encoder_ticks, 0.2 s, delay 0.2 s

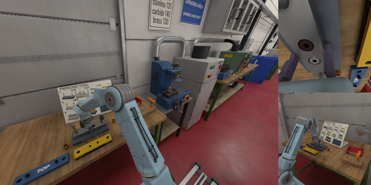R joints -1 35 26 93 -36 64 -74, 573 167 45, 1 0 -100, -100 0 -1, 54. Torso joints 450. Base. Camera 16 134 585, 73 -49 -48, -56 -83 0
2039,2452,2345,3111,1636,2779,1206,54,450,0,0,2048

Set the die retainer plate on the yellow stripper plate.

2043,2430,2351,3091,1636,2825,1178,44,450,0,0,2048
